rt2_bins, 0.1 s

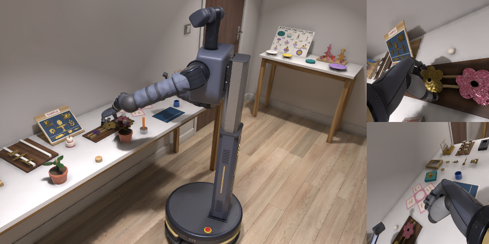R 423 -90 192, 87 10 -49, 4 -99 -13, 0, tips 21 44 81, 17 48 125, 7 44 75, -10 40 66, -22 39 59. L 625 121 30, 1 0 -100, -97 -25 -1, 54, tips 15 0 125, 15 -95 127, 6 -44 73, -10 -40 65, -21 -40 58. Base. Camera -336 1563 1005, 27 -83 -49, -94 -34 4

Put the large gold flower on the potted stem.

0 128 128 128 128 128 128 255 128 128 128 128 128 128 128 128 128 128 128 128 128 128 128 128 128 128 128 128 128 93 128 128 128 128 128 128 128 128 128 128 128 128 128 128 128 128 128 128
